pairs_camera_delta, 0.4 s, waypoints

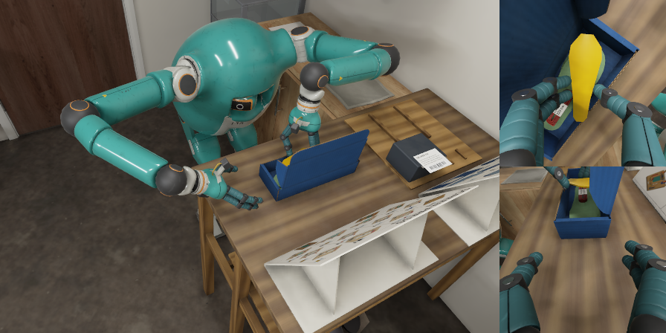R -16 52 1027, 71 9 70, 47 68 -56, 116, tips 0 -67 146, 12 66 147, -12 66 147. L 137 -34 1071, -11 82 56, -84 -38 38, 29, tips 0 23 146, 12 -24 147, -12 -22 147. Base. Camera 1716, 7 -66 -74

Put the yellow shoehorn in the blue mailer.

R: position x=+0 y=+0 z=+0 grip=-1 index index_x=+0 index_y=+0 index_z=+0 middle middle_x=+0 middle_y=+0 middle_z=+0 | L: position x=-1 y=+39 z=+17 rotation rx=+1.0 ry=-1.7 rz=+1.5 grip=-15 thumb thumb_x=+0 thumb_y=-5 thumb_z=-2 index index_x=+0 index_y=+5 index_z=-1 middle middle_x=+0 middle_y=+4 middle_z=-1 | base forward=+0 left=+0 turn_left=+0.0
